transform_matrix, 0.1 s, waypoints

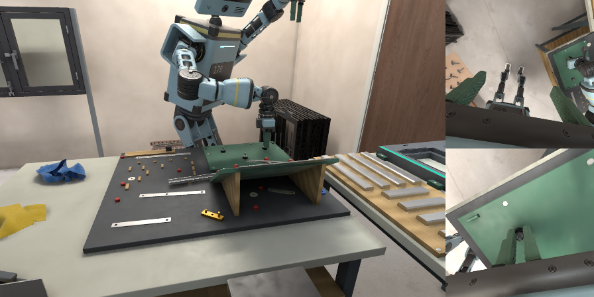R 493 -335 50, 3 2 -100, 46 -89 0, 13. L 483 16 556, 0 0 -100, 0 -100 0, 110. Base. Camera 812 -1322 445, -44 82 -38, 88 47 0
right matrix: 0.886 0.463 0.028 0.493 0.463 -0.886 0.017 -0.335 0.033 -0.002 -0.999 0.050; gripper: 0.013
left matrix: 1.000 0.002 0.001 0.483 0.002 -1.000 -0.002 0.016 0.001 0.002 -1.000 0.556; gripper: 0.110
base: 0.000 0.000 0.000

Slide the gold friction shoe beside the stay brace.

right matrix: 0.886 0.463 0.028 0.490 0.463 -0.886 0.017 -0.342 0.033 -0.002 -0.999 0.063
left matrix: 1.000 0.001 0.001 0.483 0.001 -1.000 0.000 0.016 0.001 0.000 -1.000 0.556
